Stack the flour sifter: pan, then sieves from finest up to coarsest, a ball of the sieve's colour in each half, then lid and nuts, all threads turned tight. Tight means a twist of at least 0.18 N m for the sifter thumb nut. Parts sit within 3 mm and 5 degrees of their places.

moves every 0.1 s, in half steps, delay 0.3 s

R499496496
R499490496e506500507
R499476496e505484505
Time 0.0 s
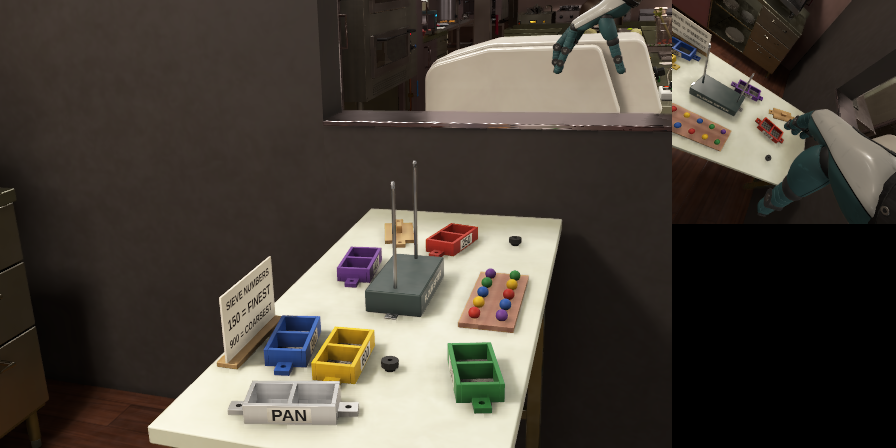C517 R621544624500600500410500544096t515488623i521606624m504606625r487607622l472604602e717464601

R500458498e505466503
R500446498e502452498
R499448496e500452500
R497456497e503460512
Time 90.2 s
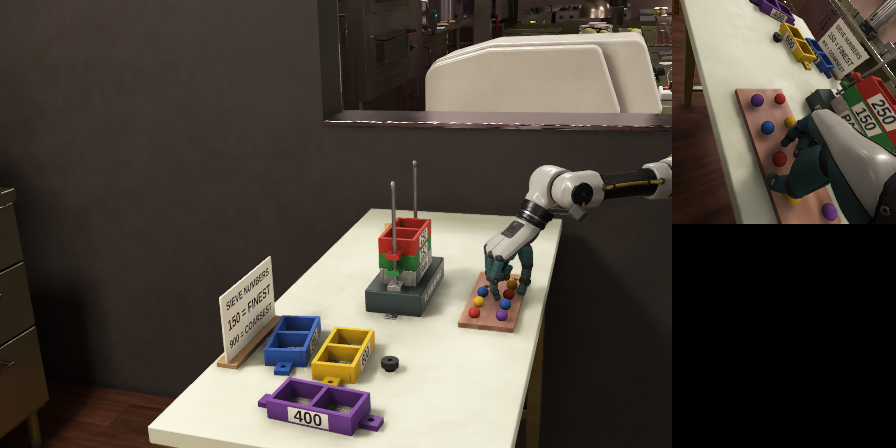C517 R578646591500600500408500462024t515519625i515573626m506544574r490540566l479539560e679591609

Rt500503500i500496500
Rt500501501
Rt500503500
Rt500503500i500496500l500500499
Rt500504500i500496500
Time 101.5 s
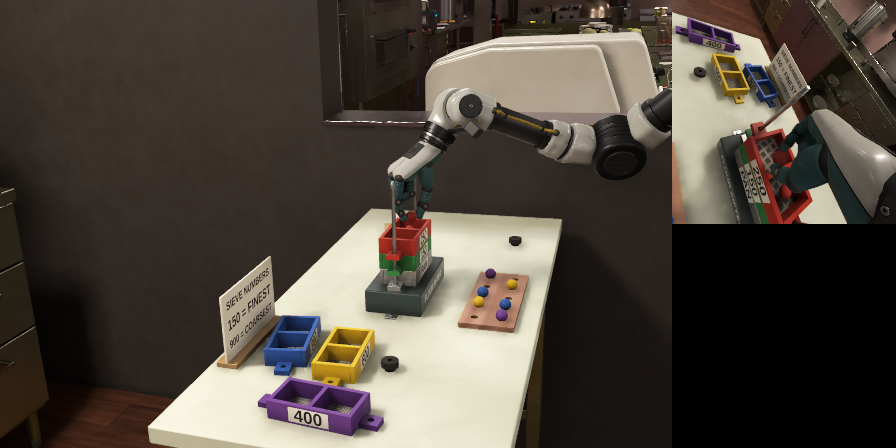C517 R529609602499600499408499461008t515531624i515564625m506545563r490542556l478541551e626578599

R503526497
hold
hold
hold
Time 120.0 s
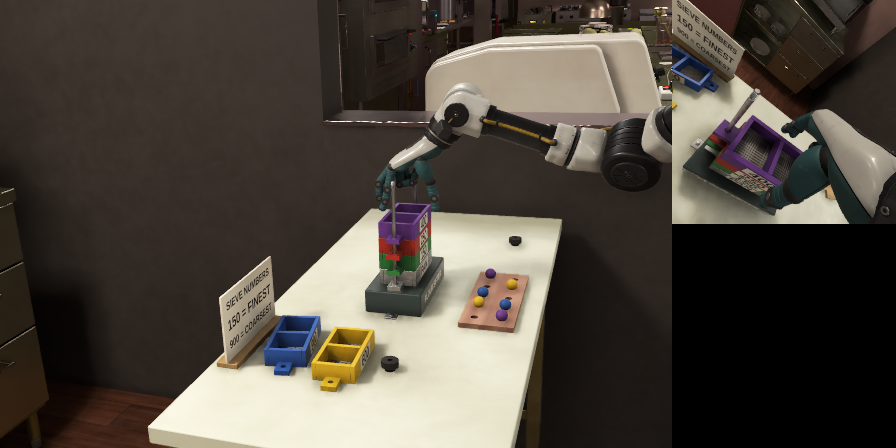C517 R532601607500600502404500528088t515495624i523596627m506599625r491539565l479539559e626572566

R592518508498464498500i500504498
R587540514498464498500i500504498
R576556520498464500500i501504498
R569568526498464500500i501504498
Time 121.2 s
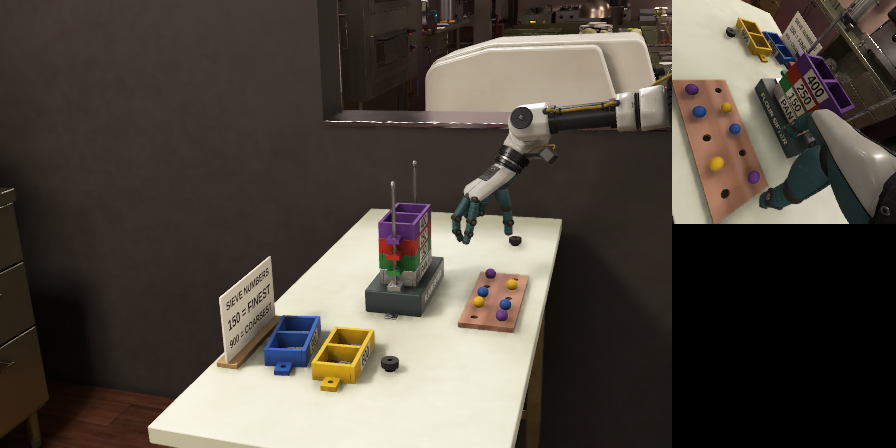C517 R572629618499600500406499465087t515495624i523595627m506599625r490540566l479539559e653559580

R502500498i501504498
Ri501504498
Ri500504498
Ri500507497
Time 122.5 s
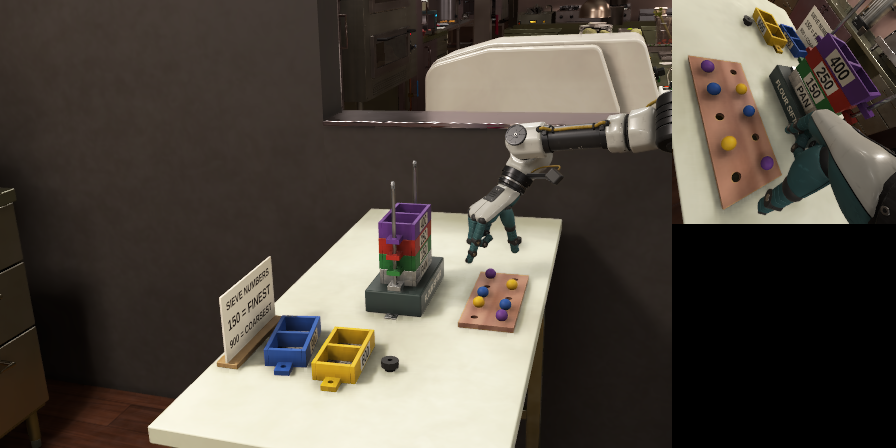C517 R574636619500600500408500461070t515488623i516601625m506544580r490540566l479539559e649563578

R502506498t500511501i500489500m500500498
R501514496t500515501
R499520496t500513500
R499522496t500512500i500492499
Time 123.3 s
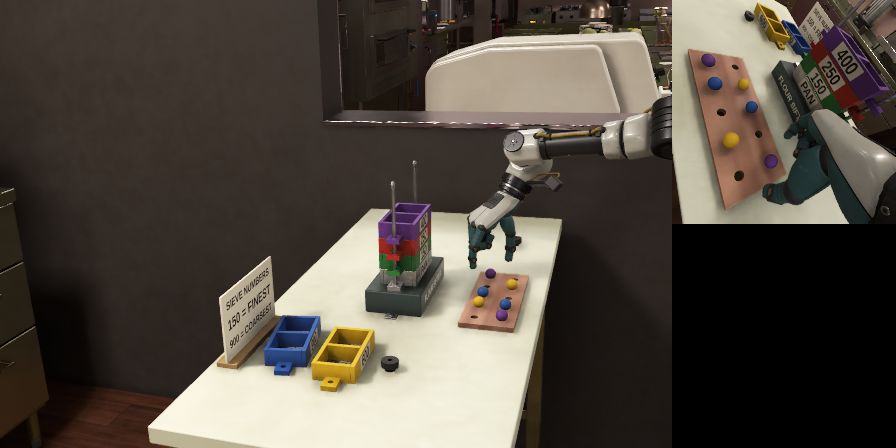C517 R574641619500600500408500461042t515508624i515586625m506544574r490540566l479539559e645566575

R501510496t500501500i500495500
Rt500502500
Ri500496500
Rt501513497i501487497m500500498r500500498l500500498
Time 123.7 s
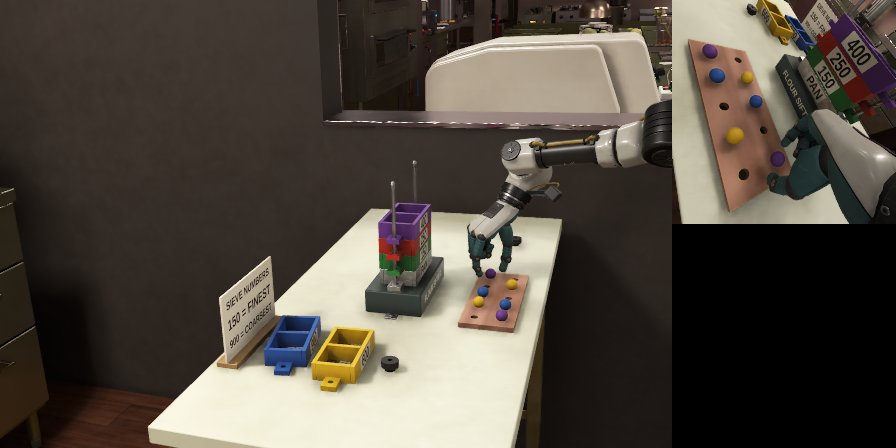C517 R574645619500600500408500461023t515520625i515574625m506544574r490540566l479539559e642568573

Rt500505499i500495499m500500499r501500500l501500500
Rt499503500i499498500m500500501l500500501
Rt499499502i499506502r500500501l500500501
Rt500501501m500500501
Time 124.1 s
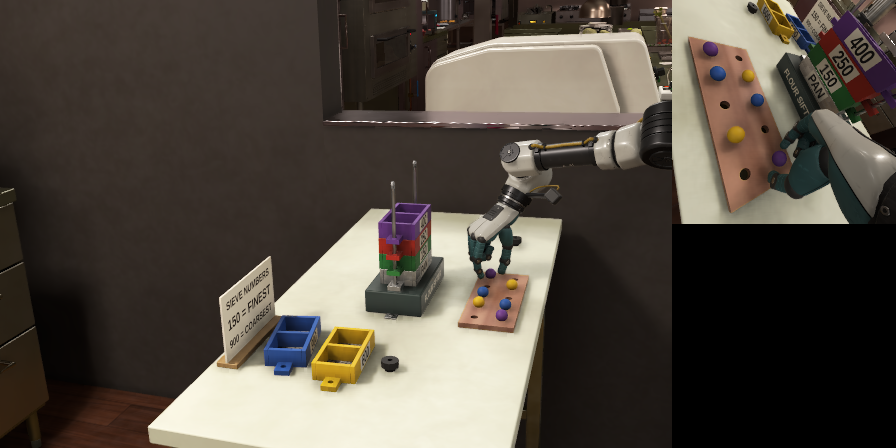C517 R574646619500600500408500461013t516526623i516565624m506543573r490540565l478539559e642568573

Rt500504500
Rt500506500
hold
Rt500504500
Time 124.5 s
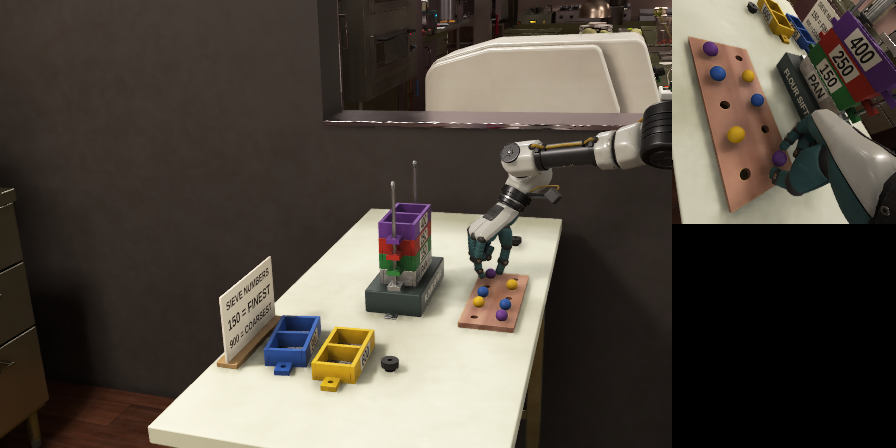C517 R574646619500600500408500461015t515527625i515570626m506543574r490540566l478539560e642568573

Rt500502499i500495499
R501494496500500502500t501506498i501491498m500500498r500500498l501500498
Rt501510497i501487497m500500497r500500497
Rm500500497l501501497
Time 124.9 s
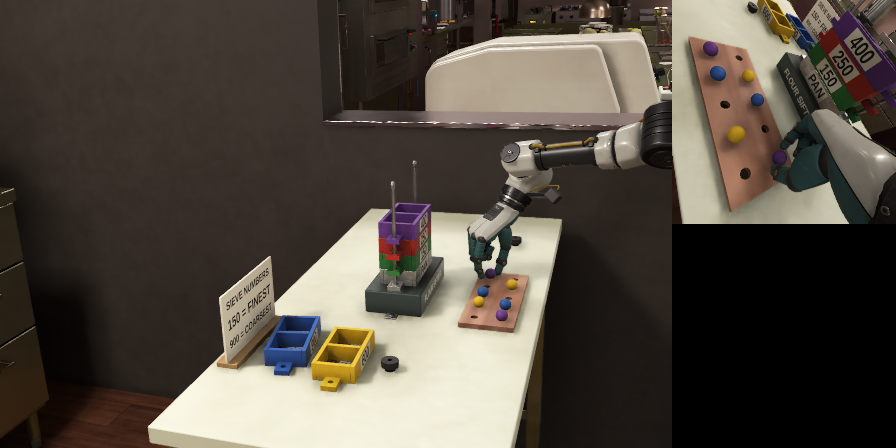C517 R574646619500600500408500461011t515531625i515570626m506543574r490540566l478539560e642568573

Rt501510497m500500497r500500497
R500488498m500500497r500500497l501500497
R499476496i502490498m500500497l500500498
R492456493502498500500m500500497r500500497l500500498
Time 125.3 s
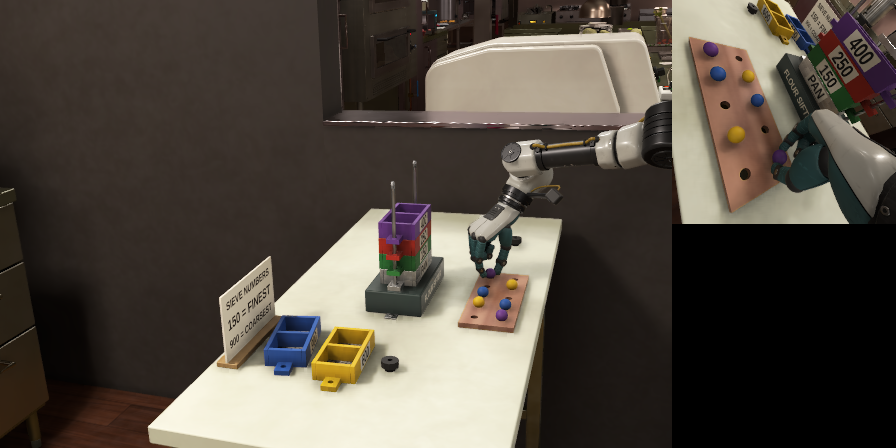C517 R574646619499600500408500461007t515532624i515565625m506543571r490540563l479540557e643568574

R482434485504498501500
R469418478505498503500i501490497m500500497r500501497l500501498
R457408473505498503500
R449404472505498503500m500500497r500501498l500501498
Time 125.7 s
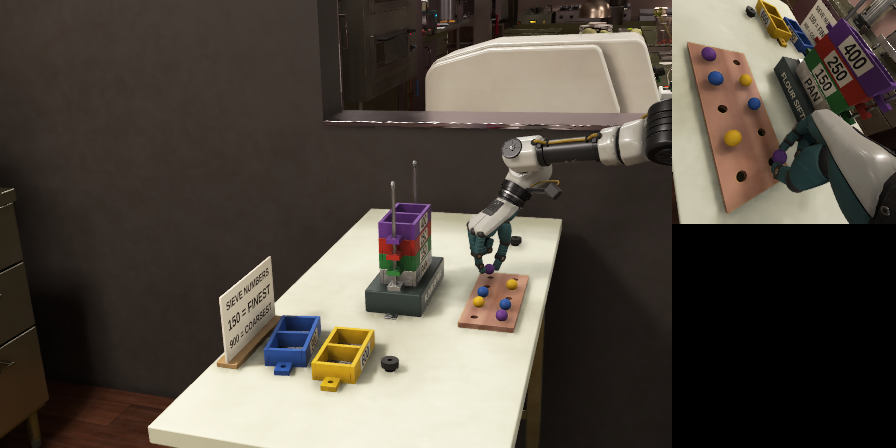C517 R573640619499600501408500461006t515533624i516565625m506543567r490540560l479540554e647565576

R445404473507498503500
R441406474507498505500
R439408474507498505500m500501499r499501499l500501499
R434412478507500505500
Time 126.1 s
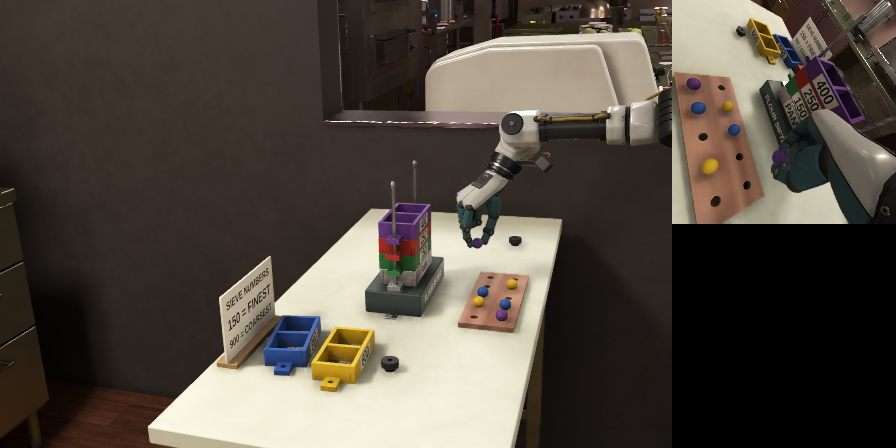C517 R564622614498600505409500460007t515533624i515565625m506543564r490541557l478541552e650559580

R424418482507500503500
R421438493507502503500r500502499
R423458505505502503500
R434486517505502503500
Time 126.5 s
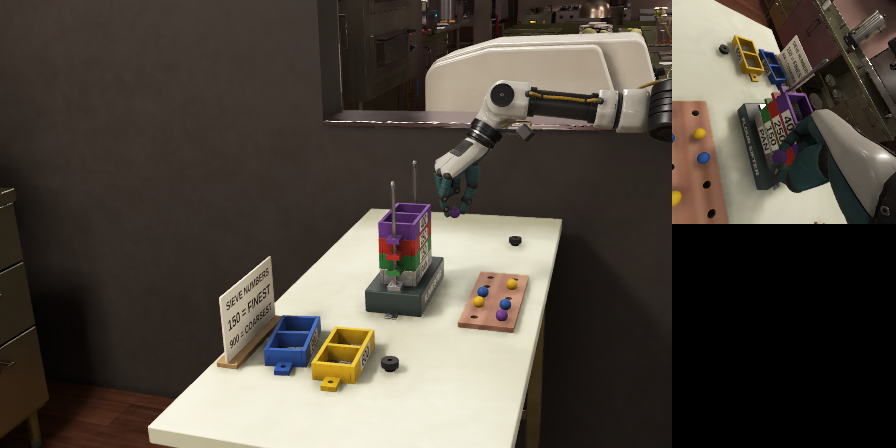C517 R551605610495599510409499459007t515533624i515565625m506544563r490542556l478542551e642560578

R446512526
R464534524504500501500
R483546514
R497546503
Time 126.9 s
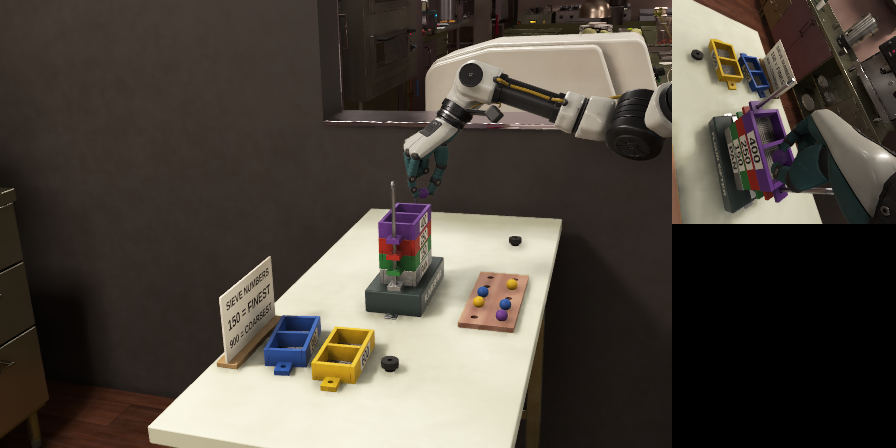C517 R536599613493599513408499460007t515533624i515565625m506544563r490543556l478542551e621562571

R502540500
R503528497
hold
hold
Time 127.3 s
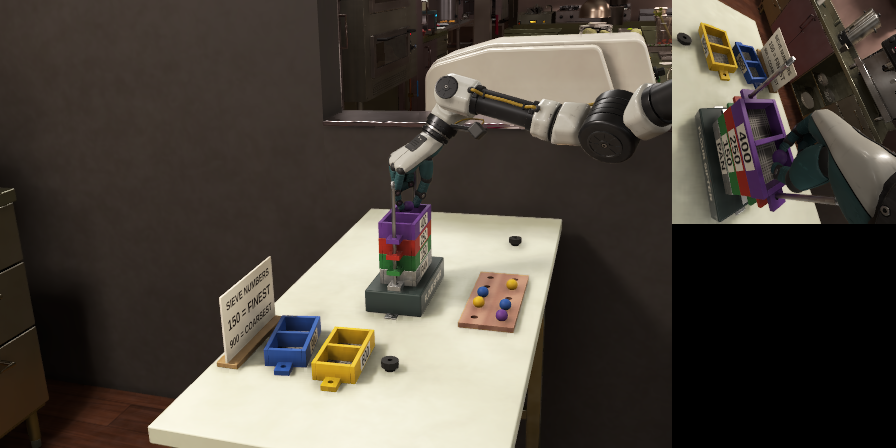C517 R532609616493599514408499460007t515533624i515565625m506544563r490543556l478542551e615562567

hold
hold
R504496499
R504496501
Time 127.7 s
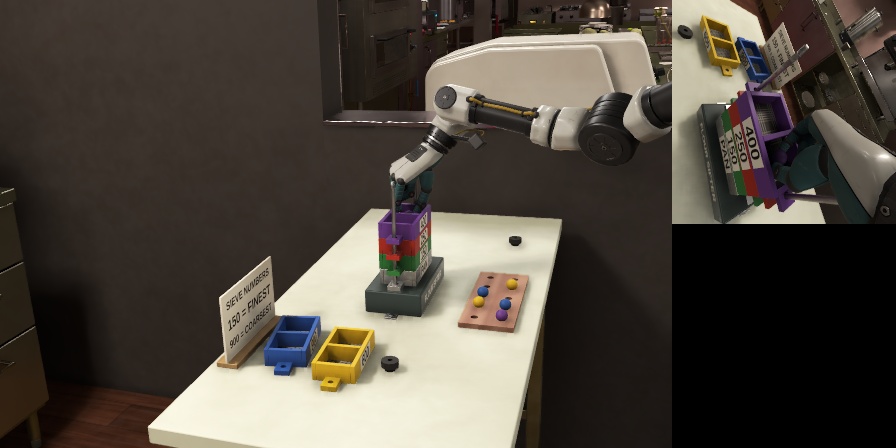C517 R532611616493599514408499460007t515533624i515565625m506544563r490543556l478542551e615563567

hold
hold
hold
Rt500505499i501495499
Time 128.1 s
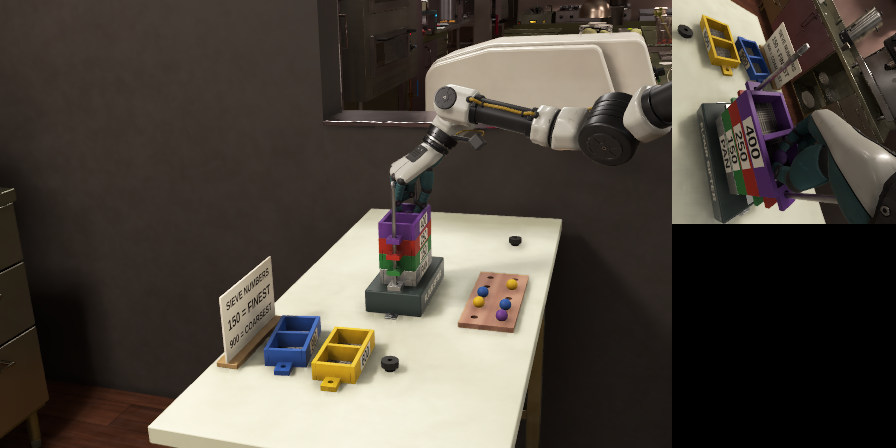C517 R532611616493599514408499460007t515533624i515565625m506544563r490543556l478542551e615562567

Rt499500500i500499500
Rt500498500i500502500
Rt500498500i500502500
Ri500502500
hold
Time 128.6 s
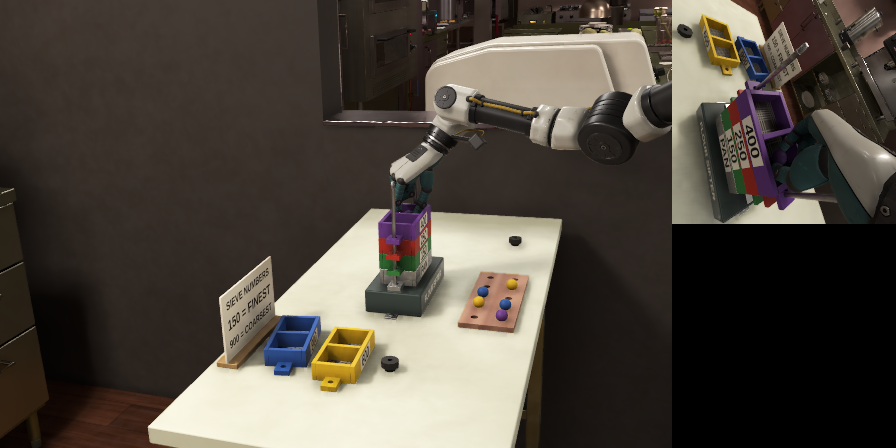C517 R532611616493599514408499460009t515531624i515566625m506544563r490543556l478542551e615562567

R503484497i500499500
R503466497t500497500m500500502r500499501l500499501
R505450493i500499500m500499506r500499502l500500503
R505444485500502500500t500497500m500498507r500498506l500499504
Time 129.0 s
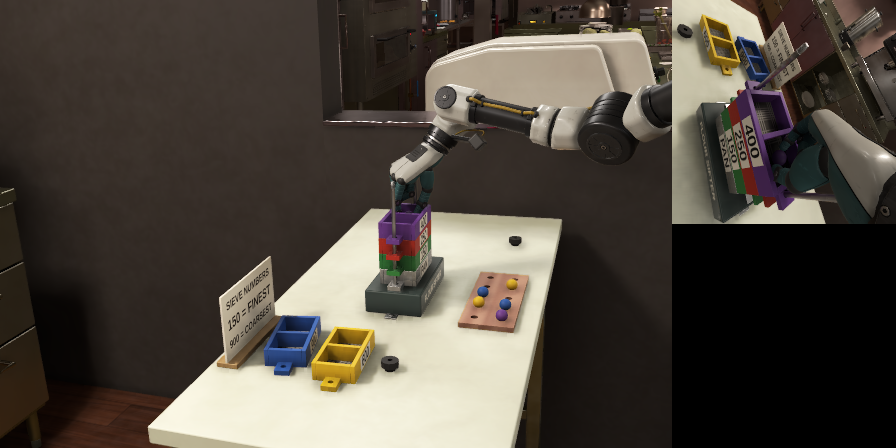C517 R532610616493599514408499460011t515530624i515568625m506544563r490543556l478542551e615562567

R512446469498508500500i499501500m500500505r500499504l501497504
R523456448496512499500t500499500m500501504r500498506l501498505
R538474430496518499500m500501504r500499505l500500503
R552500419494522499500m500500502l500500503
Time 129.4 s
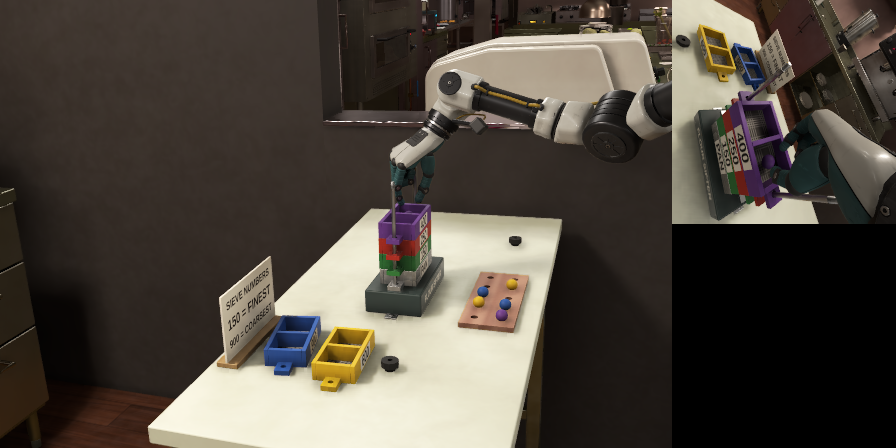C517 R533601614493599514407499462013t515527624i515567625m506543570r490541560l478540555e620563569

R561526415492528500500m500500502
R564546418492532500500m500500502r500500501
R564560420490536500500l501500501
R563568425490536500500
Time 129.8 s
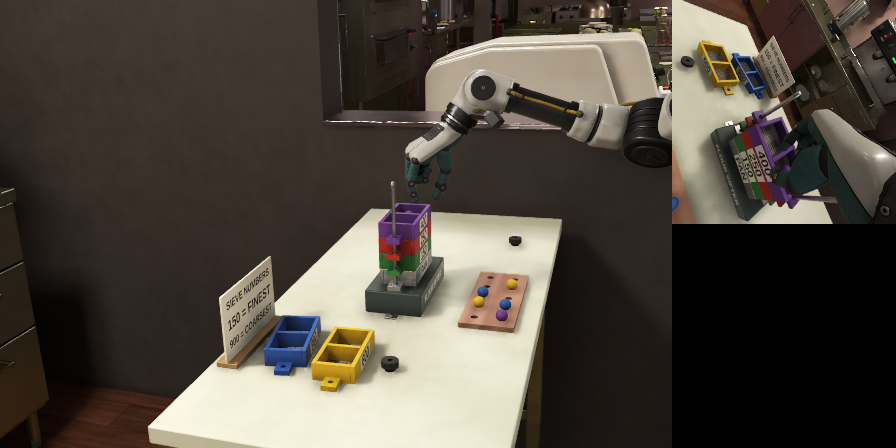C517 R542600599496599512403499476014t515527624i515568625m507543573r490540565l478539559e641567574

R564572427489538498500
R562576429489540498500
R559576432492540500500
R555578435494538499500
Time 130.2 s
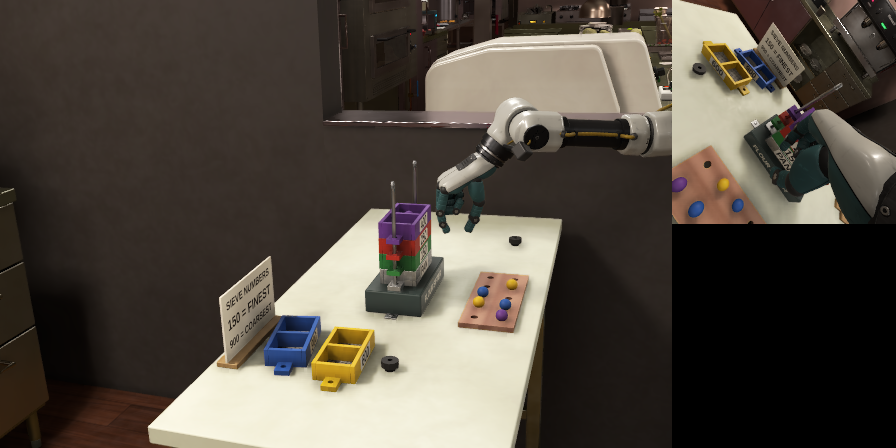C517 R555614584498600506400498501014t515527624i515568625m507543574r490540566l479539560e660568574

R551574442494532499500
R536560457496522499500
R521540473498512498500
R508520488
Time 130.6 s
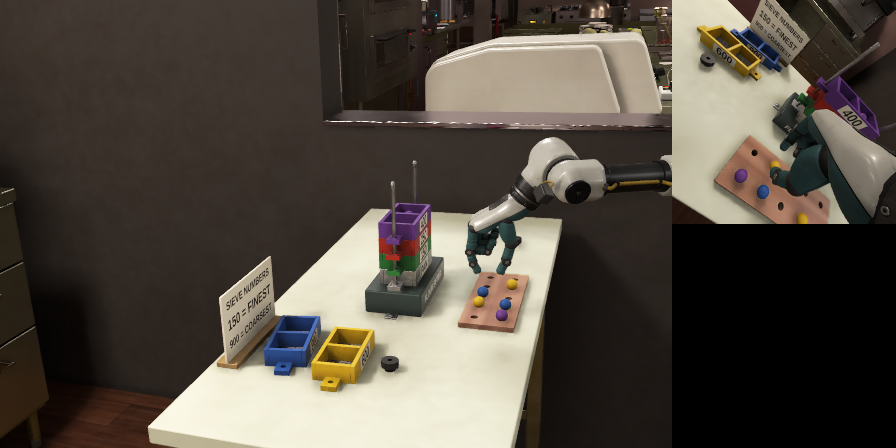C517 R567630571499600501404499527014t515527624i515568625m507543574r490540566l479539560e671582559

R503506495
hold
hold
hold
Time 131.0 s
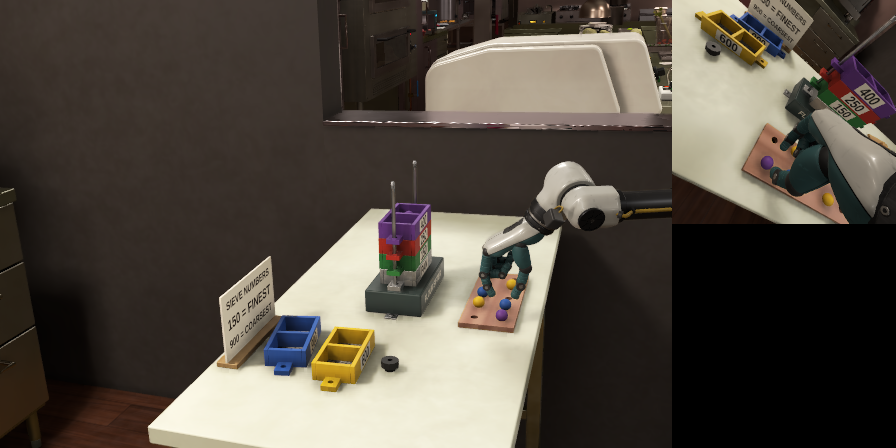C517 R570636568500600500405500532014t515527624i515568625m507543574r490540566l479539560e673587552

hold
R498498498
R496498499
R496498499
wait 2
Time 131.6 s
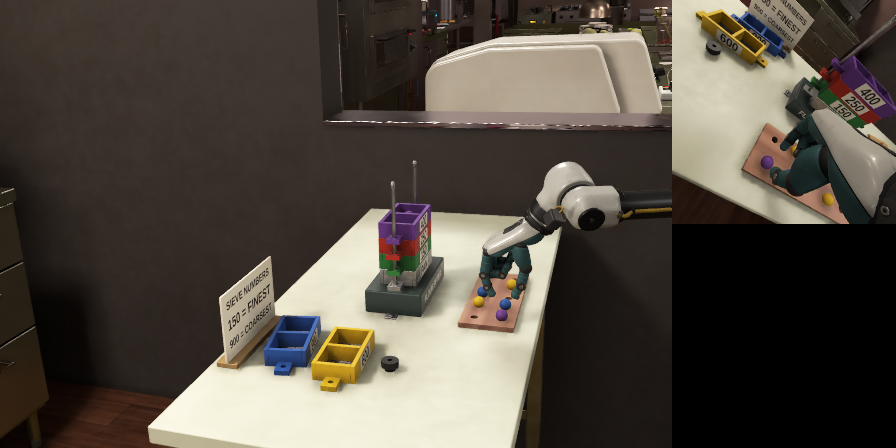C517 R570635568500600500405500532014t515527624i515568625m507543574r490540566l479539560e673587552

R500520498t500496500i500503500
R498542498
R498550498
R498540498
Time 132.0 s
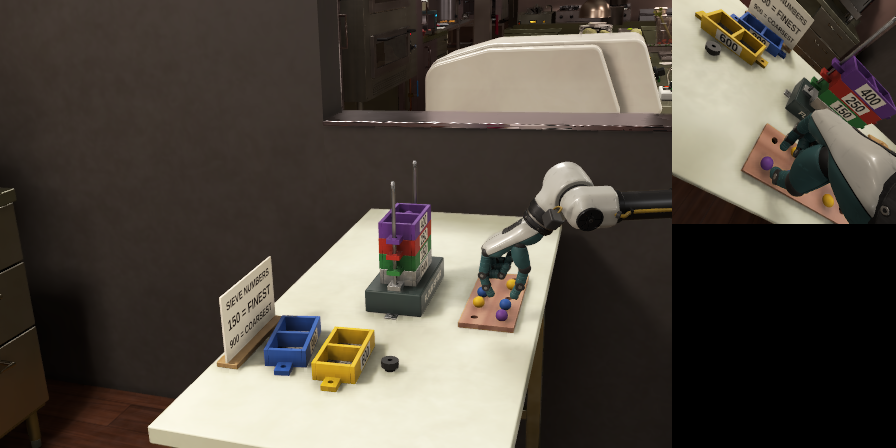C517 R570637568500600500405500532015t515526624i515569625m507543574r490540566l479539560e673588551

R500524498i500501500
hold
hold
hold
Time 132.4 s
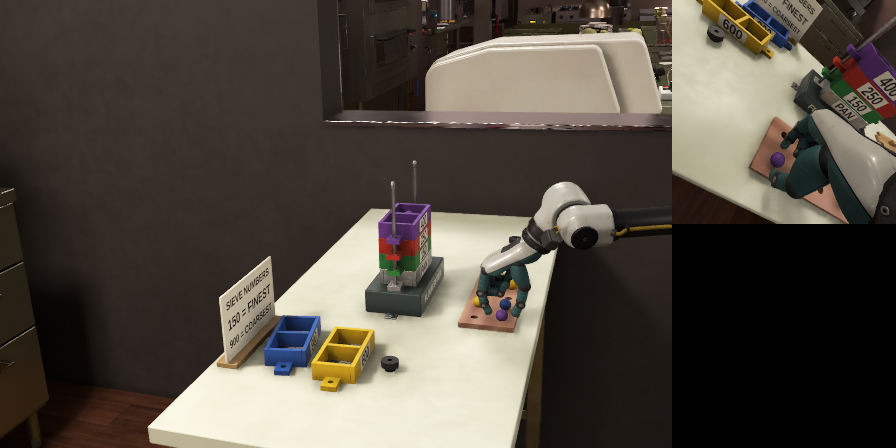C517 R569645568500600500405500532019t514523624i515571625m507544574r490540566l479539560e671591545

Rt500504500i500495500
hold
Ri500495500
Rt500503500i500494500
Rt500503500i500495500
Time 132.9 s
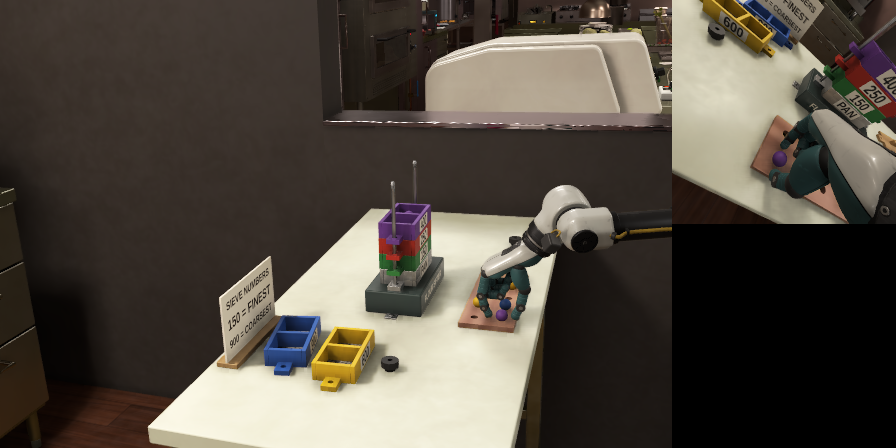C517 R569646568500600500405500532015t515525624i515568626m507544574r490540566l479539560e671592545

Rt500503500i500494500
Rt500504500i500499499
Rt500501500
Rt501503499i501494498m500500499
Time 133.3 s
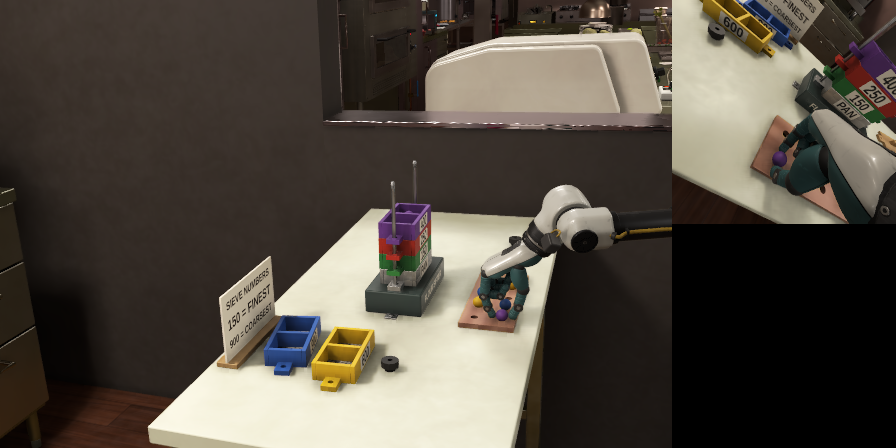C517 R569646568500600500405500532010t515528624i515564626m507544574r490540566l479539560e671591545

Rt501507498i502489498m500500497r500500498l500500498
R500496498t501511497i502486497r500500497
R498484500i502488497m500500497l501500497
R495468503500498500500m500500497r500500497
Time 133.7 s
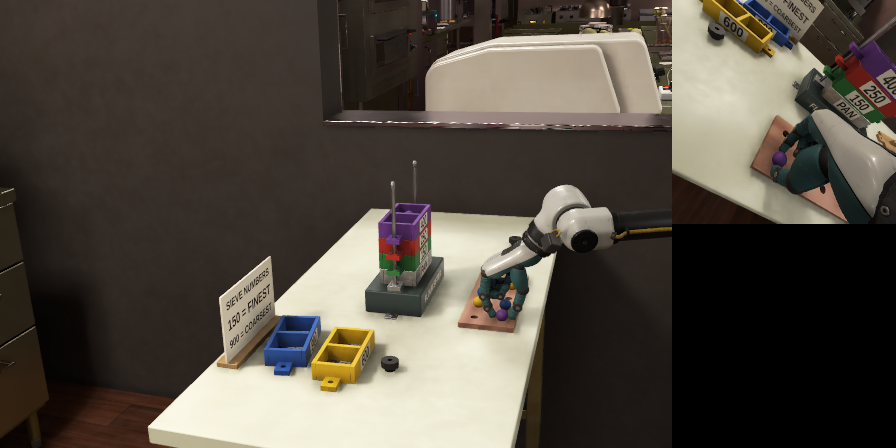C517 R569646568500600500405500532009t515529624i515562625m507544573r490540566l479539559e671591545

R481446516500492500500m500500497r500500497l501501497
R466430532500482500500m500500497
R453418549500474500500m500500497r500500497l500500498
R449412558500470500500m500500497l500500498
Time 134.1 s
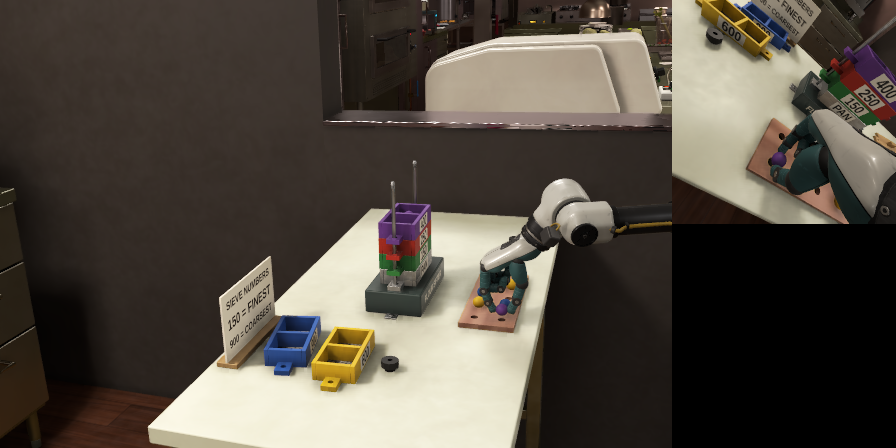C517 R568640569500600500405500530009t515529624i516561626m507544569r490540562l479540556e671589550

R450410562500466500500m500500497r500501497l500500498
R452412562500464500500
R449412565500462502500m500500497r500501498l500501498
R449416566498464502500
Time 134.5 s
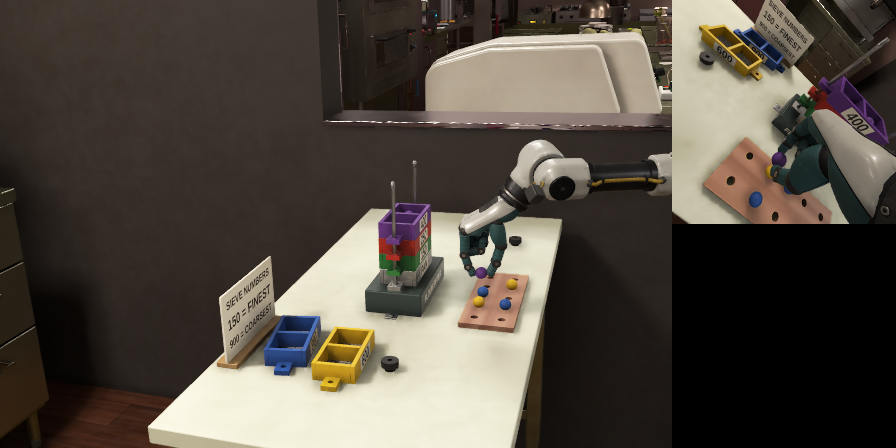C517 R559624580500600500401500511009t515529624i516561626m507544566r490540559l479540553e663575568

R444422563498466502500
R442428560500468502500t502511497m500501499r499501499l500501499
R435442547500470502500
R427456539500474500500
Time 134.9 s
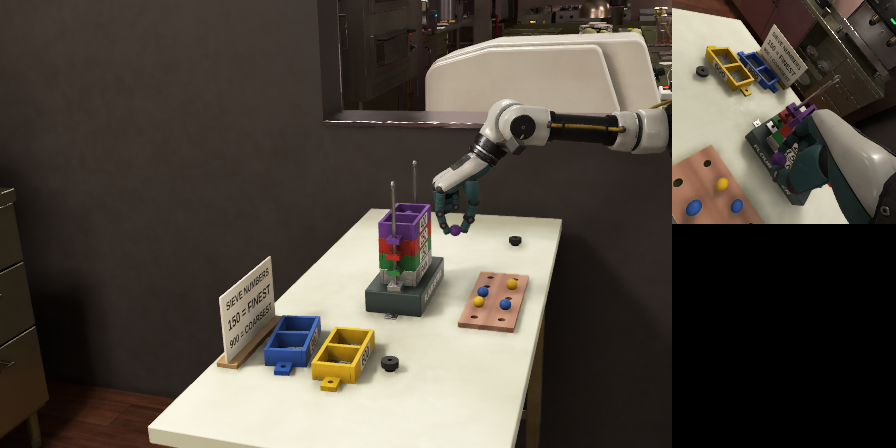C517 R548607594499600500401499486009t515529624i516561626m507544563r490541557l478541551e648565576

R421484515500478500500r500502499
R425508496502482500500
R448530487502486502500
R473540488
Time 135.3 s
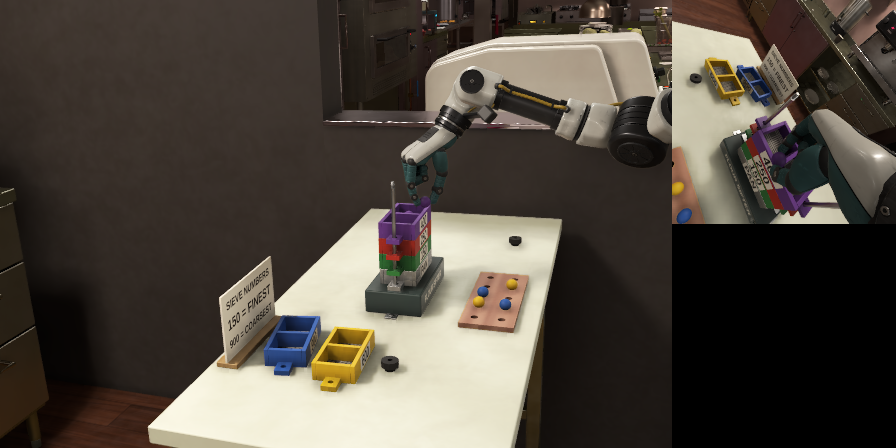C517 R534600603498600498405498468009t515529624i516561626m507545562r490542556l478542551e621565569

R495544495
R502540498502500500500
R504526499
hold
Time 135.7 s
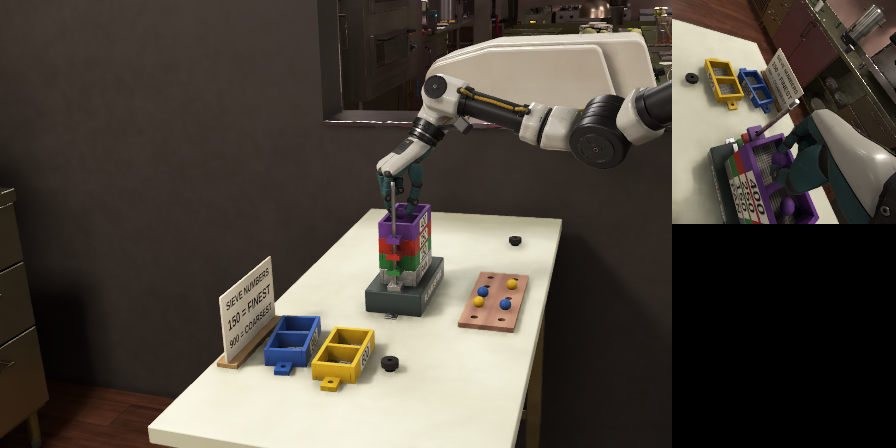C517 R526607601498600499408498461009t516529624i516561626m507545562r490543555l478542551e610563563

hold
hold
hold
R503496497
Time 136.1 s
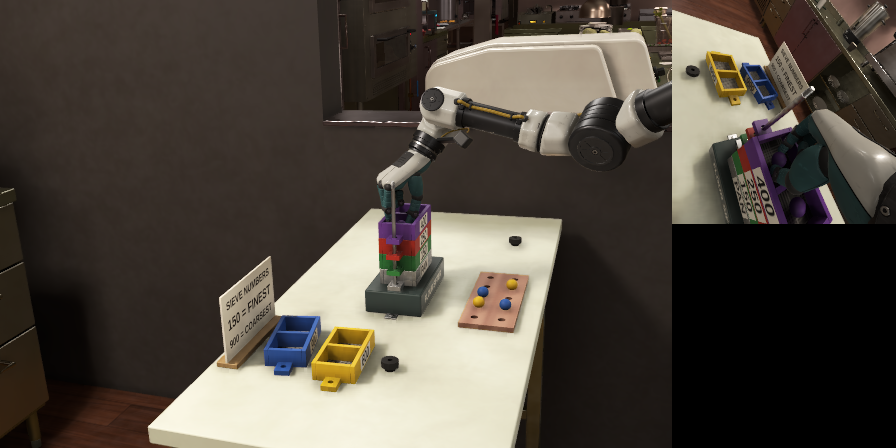C517 R526611601499600499408498461009t516529624i516561626m507545562r490543555l478542551e609564562

R505494497
hold
R505494497
hold
hold
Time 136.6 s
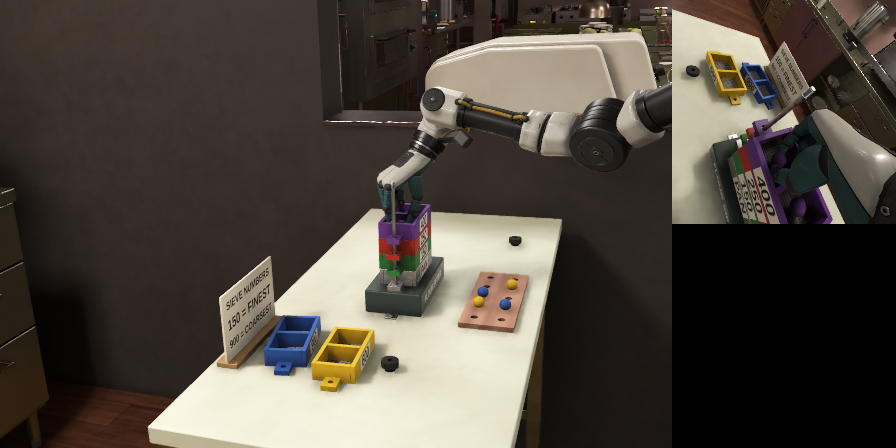C517 R527611601499600499408498461009t516529624i516561626m507545562r490543555l478542551e610564562

hold
R501496496
R499496494
hold
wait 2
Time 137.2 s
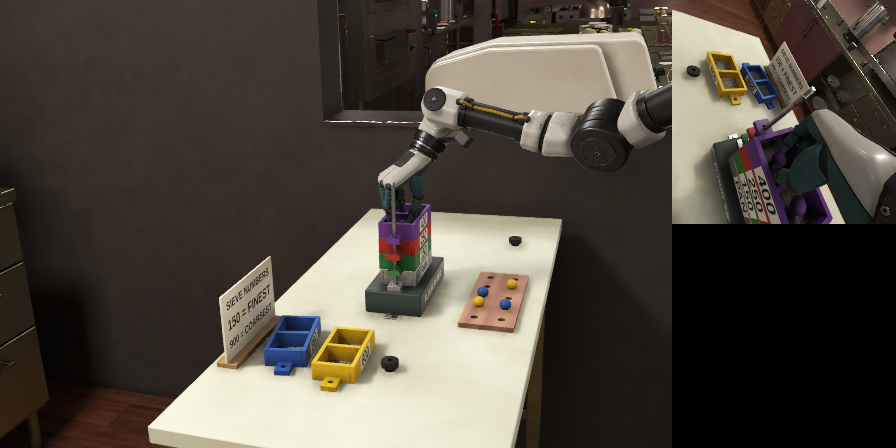C517 R527611601499600499408498461009t516529624i516561626m507545562r490543555l478542551e610564562

Rt501509498i501492498
Rt500503499i500497499
Rt500499500i500501500
Rt500497500i500503500
Rt500496500i500503500
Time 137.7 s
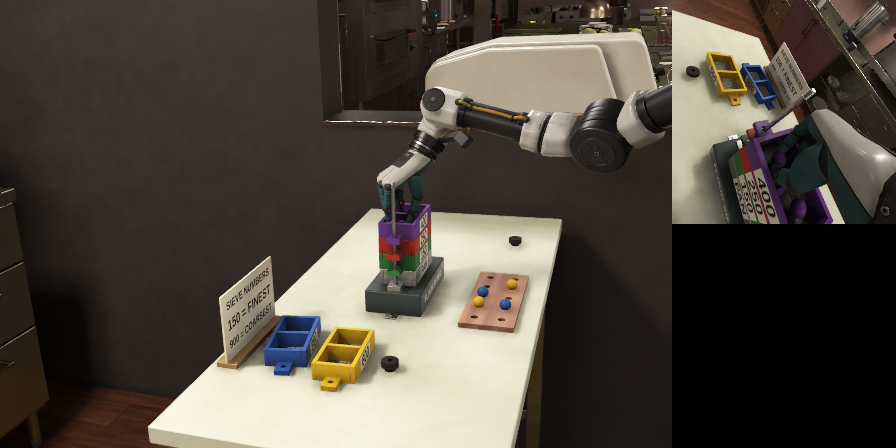C517 R526611601499600499408498461009t515529624i516562626m507545562r490543555l478542551e610564562

Rt500497500
Rt500499500i500503500m500500502r500499501l500499501
hold
R503492495
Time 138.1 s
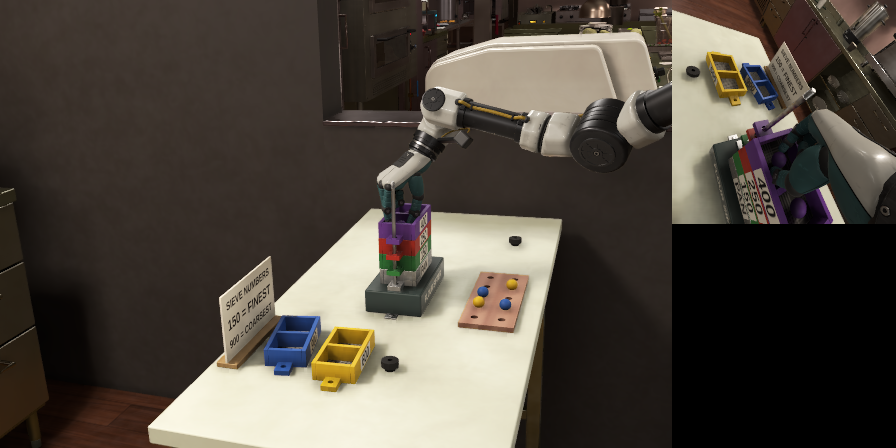C517 R526611601499600499408498461014t515526624i516565626m507545562r490543555l478542551e610564562

R503476495r500500501
R501460496t501501500m500499501r500500501l501500501
R493450497500502500500t500501500m500499504r500498503
R481450496502506500500m500500506r500497504l501499505
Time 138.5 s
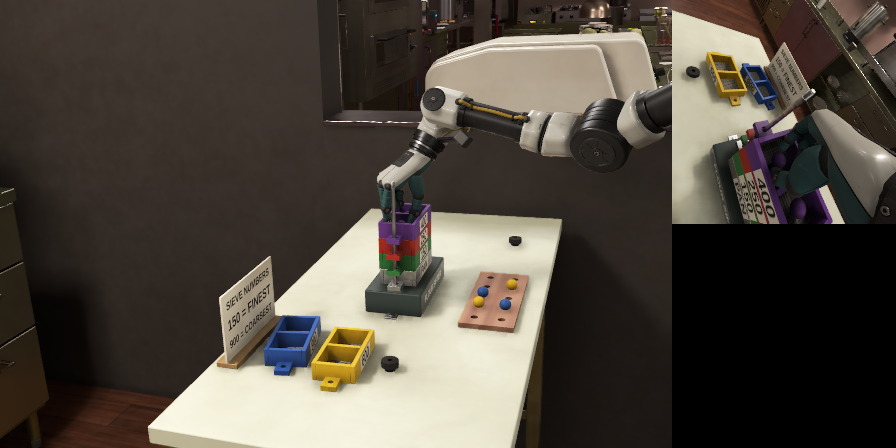C517 R526610600499600499408498462015t515526624i516567626m507545564r490542557l478541552e610564562

R451458490502514502500m499500506r500499506
R422470482504522501500m499500502l500499503
R412490464506528499500i499500499m500500502r500501503l500500502
R417508447506532499500m500500502r500500502l500500502
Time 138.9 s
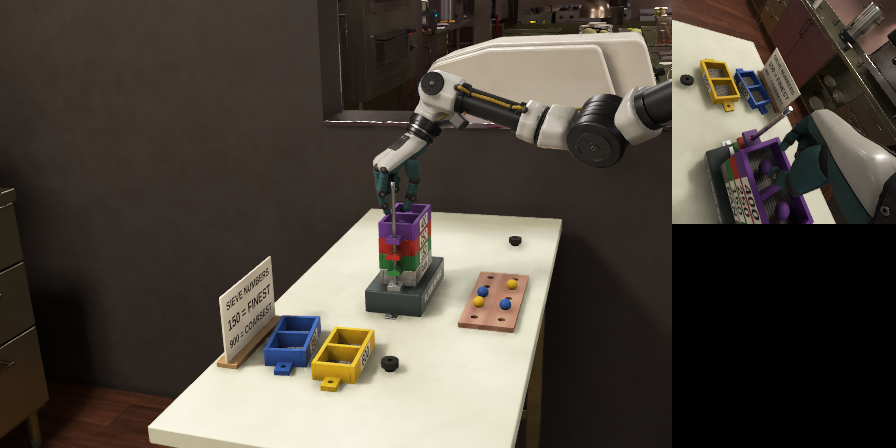C517 R522601600498600500406498466014t515526624i516567626m507544570r490540561l479540556e606561561

R435530426508536500500i499500500r500500502
R452546412508536500500m500500502l500500502
R468558403508536500500m500500502r500500501
R478560400508534500500
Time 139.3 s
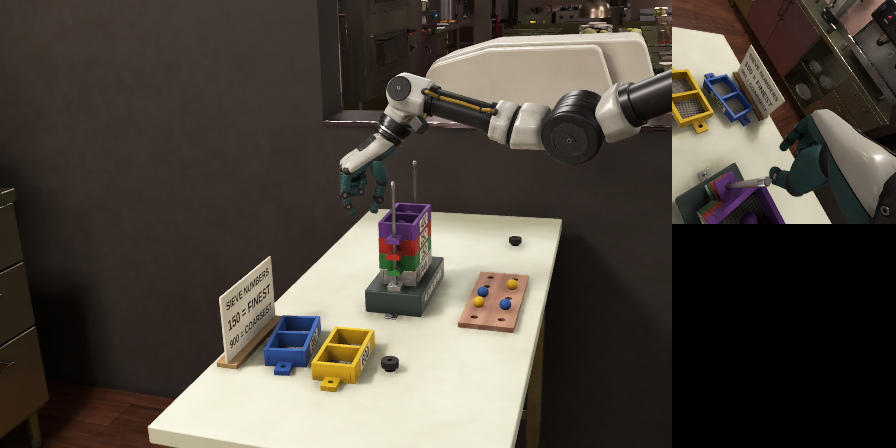C517 R505603591500600504401500487014t515526624i515568625m506544572r490540565l478540558e594560549

R486562399508532500500l501499501
R492560399508528500500
R496560398508524498500
R496560398506522499500
